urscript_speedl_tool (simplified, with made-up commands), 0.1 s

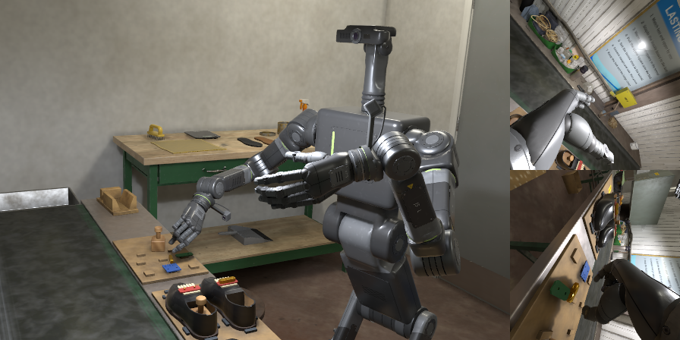R -215 623 1562, -69 69 -22, 29 -2 -96, 34, tips 15 13 124, 15 81 126, 6 44 74, -10 41 66, -21 39 60. L 51 242 1004, -83 12 54, 49 -29 82, 96, tips 15 12 123, 21 -106 124, 4 -106 125, -13 -107 122, -28 -104 102. Base. Camera 688, 1 24 97, 100 -4 0

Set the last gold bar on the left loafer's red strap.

right: speedl(in_tool([0.049, -0.010, 0.049, 0.00, 0.00, 0.00]), a=5)
right: rq_move(164)
right: set_thumb([0.000, 0.000, 0.000])
right: set_index([0.000, 0.000, 0.000])
right: set_middle([0.000, 0.000, 0.000])
right: set_ring([0.000, 0.000, 0.000])
right: set_little([0.000, 0.000, 0.000])
left: speedl(in_tool([0.000, 0.000, 0.000, 0.00, 0.00, 0.00]), a=5)
left: rq_move(0)
left: set_thumb([0.000, 0.000, 0.000])
left: set_index([0.000, 0.000, 0.000])
left: set_middle([0.000, 0.000, 0.000])
left: set_ring([0.000, 0.000, 0.000])
left: set_little([0.000, 0.000, 0.000])
set_base([0.000, 0.000, 0.00])
